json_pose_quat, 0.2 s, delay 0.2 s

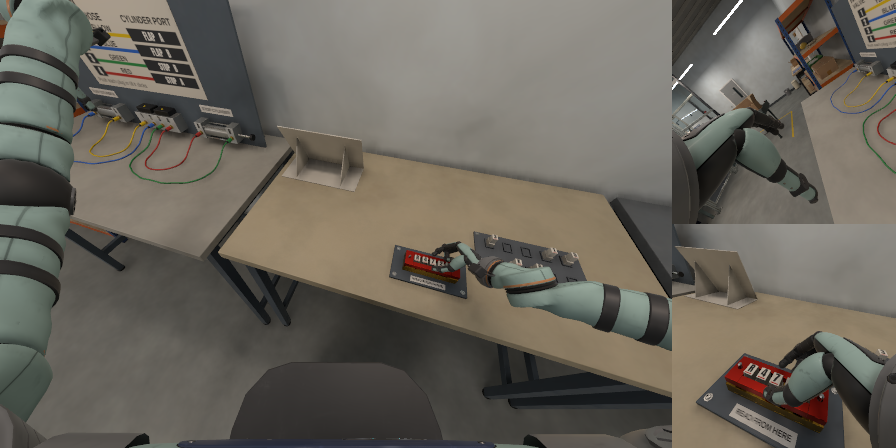R 406 -259 919, 19 61 -77, 95 -30 0, 20, tips 13 16 104, 13 61 105, 5 37 62. L 614 579 1231, 19 29 -94, -6 -95 -31, 81, tips 13 10 103, 18 -89 104, 3 -89 105. Base. Head 0 47. Camera 107 0 1428, 64 0 -77, 0 -100 0
{"right": {"position": [0.406, -0.259, 0.919], "rotation": [0.202, -0.757, -0.558, -0.274], "gripper": 0.020, "thumb": [0.013, 0.016, 0.104], "index": [0.013, 0.061, 0.105], "middle": [0.005, 0.037, 0.062]}, "left": {"position": [0.614, 0.579, 1.231], "rotation": [0.152, -0.983, 0.042, -0.089], "gripper": 0.081, "thumb": [0.013, 0.010, 0.103], "index": [0.018, -0.089, 0.104], "middle": [0.003, -0.089, 0.105]}, "base": [0.000, 0.000, 0.000], "head": [0.002, 0.812]}

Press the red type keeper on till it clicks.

{"right": {"position": [0.406, -0.260, 0.916], "gripper": 0.013, "thumb": [0.013, 0.022, 0.103], "index": [0.013, 0.054, 0.104], "middle": [0.005, 0.036, 0.062]}, "left": {"rotation": [0.151, -0.984, 0.042, -0.089]}}
